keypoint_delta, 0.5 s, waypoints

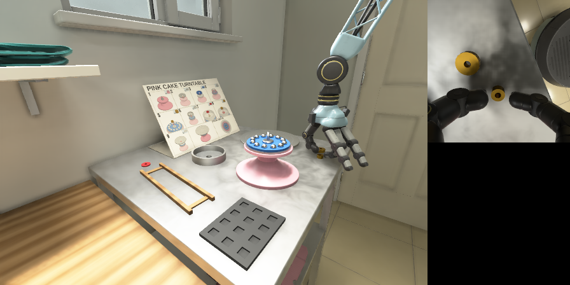R 366 300 633, 1 100 -3, 32 -3 -95, 26, tips 0 -26 158, 30 124 157, 0 24 160, -30 125 157. Base. Camera 315, -2 35 93, 100 4 0

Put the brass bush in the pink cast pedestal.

R500511500498501504501501495t500500500i500500500m500500500r500500500
